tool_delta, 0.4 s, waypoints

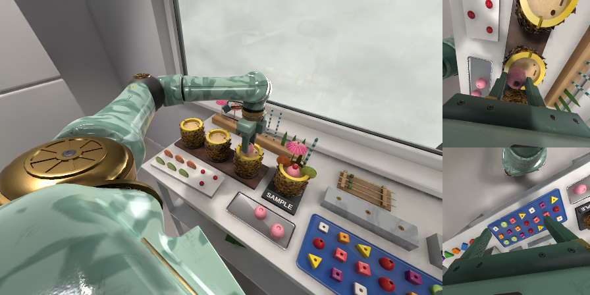R 352 317 -15, 0 100 1, -62 -1 78, 110. L 97 404 453, 1 100 -1, 59 0 81, 39. Base. Head 52 42. Camera 569, 0 68 74, 100 0 0

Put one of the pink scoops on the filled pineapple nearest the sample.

R500500500 L502505500499500500497 E499500
